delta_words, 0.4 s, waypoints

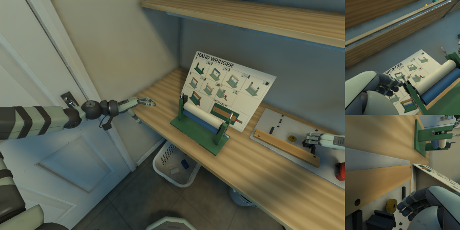R 634 539 321, 20 83 53, -94 0 35, 42, tips 13 12 105, 18 67 105, 3 67 105, -11 67 102. L -111 430 400, 67 74 5, -62 60 -50, 81, tips 13 10 103, 18 -89 104, 3 -89 105, -11 -90 102. Base. Camera 606, 0 74 67, 100 0 0

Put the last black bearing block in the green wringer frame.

R right 2 down 28 away 8 tipaway 0t500500500i500500500m500500500r500500500 L tipaway 0 B500500500
